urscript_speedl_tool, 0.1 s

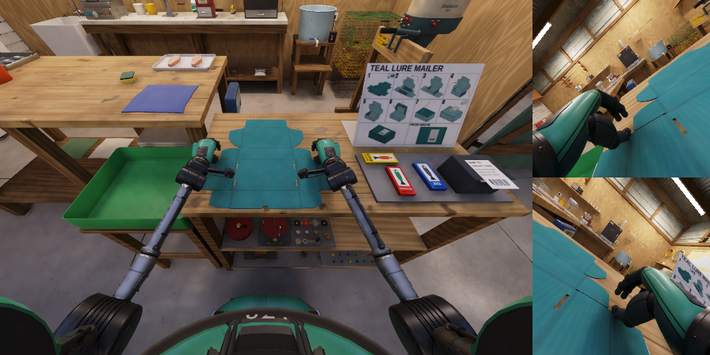R 193 473 511, 0 79 61, -1 -61 79, 19, tips 16 31 124, 23 65 125, 6 65 125, -10 40 66, -21 39 60. L -194 472 512, -1 79 61, 0 61 -79, 20, tips 16 -30 124, 24 -65 126, 6 -65 125, -10 -40 66, -21 -39 60. Base. Head 0 46. Camera 496, 0 77 64, 100 0 0

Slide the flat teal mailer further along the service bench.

speedl(in_tool([0.003, -0.080, -0.063, 0.00, -0.03, 0.08]), a=5) # right
rq_move(174) # right
set_thumb([0.000, 0.000, 0.000]) # right
set_index([0.000, 0.000, 0.000]) # right
set_middle([0.000, 0.000, 0.000]) # right
set_ring([0.000, 0.000, 0.000]) # right
set_little([0.000, 0.000, 0.000]) # right
speedl(in_tool([0.003, 0.070, -0.055, 0.00, 0.00, 0.00]), a=5) # left
rq_move(180) # left
set_thumb([0.000, 0.000, 0.000]) # left
set_index([0.000, 0.000, 0.000]) # left
set_middle([0.000, 0.000, 0.000]) # left
set_ring([0.000, 0.000, 0.000]) # left
set_little([0.000, 0.000, 0.000]) # left
set_base([0.000, 0.000, 0.00])
set_head([0.00, 0.00])
